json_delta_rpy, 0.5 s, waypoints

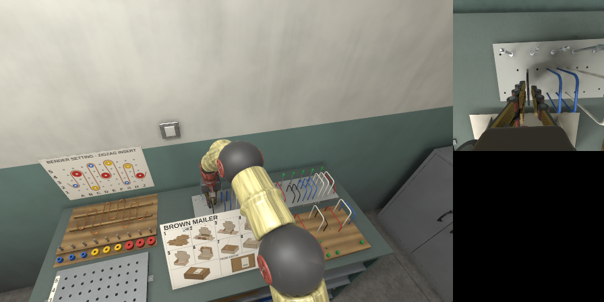R 706 77 959, 0 0 -100, -1 -100 0, 13. Base. Camera 63 172 1897, 72 -19 -67, -25 -97 0

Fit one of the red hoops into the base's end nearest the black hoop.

{"arm": {"position": {"x": 0.0, "y": 0.0, "z": 60.0}, "rotation": {"roll": 0.1, "pitch": -0.1, "yaw": 0.3}}, "base": {"forward": 0.0, "left": -0.4, "turn_left": 0.0}}
